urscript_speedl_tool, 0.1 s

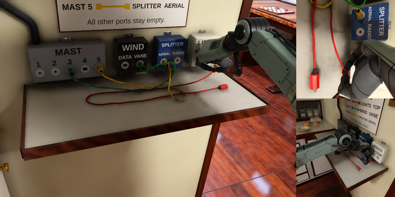R 262 376 841, 39 75 54, -85 7 53, 3, tips 22 39 128, 25 69 130, 8 54 75, -14 52 67. Camera 415, 3 52 85, 100 -6 0

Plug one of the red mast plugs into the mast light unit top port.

speedl(in_tool([-0.015, -0.003, 0.001, -0.42, -0.10, -0.58]), a=5)
rq_move(255)
set_thumb([0.001, 0.021, 0.001])
set_index([0.002, -0.014, -0.008])
set_middle([0.000, 0.000, 0.000])
set_ring([0.000, 0.000, 0.000])
